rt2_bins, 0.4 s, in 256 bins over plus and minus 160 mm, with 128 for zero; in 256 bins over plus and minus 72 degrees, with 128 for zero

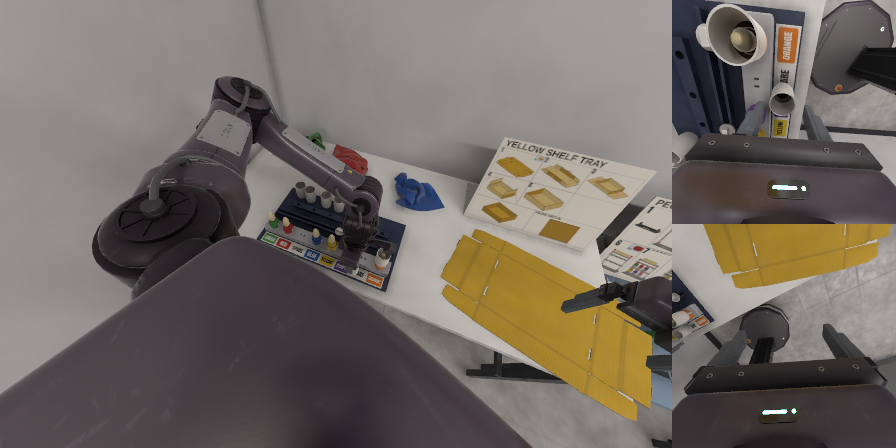R 452 -239 1140, 0 0 -100, 0 -100 0, 110. L 344 205 898, 0 0 -100, -93 -36 0, 55. Base. Head 44 57. Camera 106 49 1542, 39 38 -84, 69 -72 0

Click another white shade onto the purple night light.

0 128 128 128 128 128 128 0 129 129 116 128 128 128 126 128 128 128 128 128
